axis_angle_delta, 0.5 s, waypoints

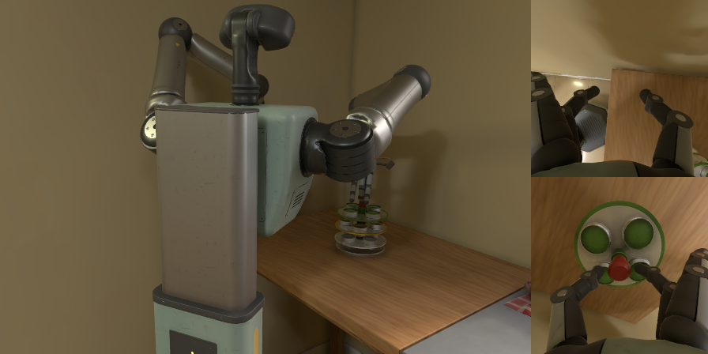R 626 -159 193, 0 0 -100, -100 -9 0, 45, tips 0 -32 145, 23 99 132, 0 30 146, -23 102 129. L 498 277 299, 24 44 -87, 87 -49 0, 59, tips 0 40 145, 23 -101 131, 0 -38 147, -23 -102 129. Base. Camera -836 -468 582, 88 41 -22, 42 -91 1

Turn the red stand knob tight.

right rotation: -0.01 0.00 1.00 61.4; gripper: 4.5; thumb: 0.0 -0.1 0.0; index: 0.0 0.4 -0.4; middle: 0.0 -0.1 0.0; ring: 0.0 0.0 0.0
left position: 0.0 0.0 0.0; rotation: -0.58 0.73 0.36 0.2; gripper: 6.0; thumb: 0.0 0.0 0.1; index: 0.0 -0.3 -0.2; middle: 0.0 0.0 0.0; ring: 0.0 0.0 0.0
base: 0.0 0.0 0.0
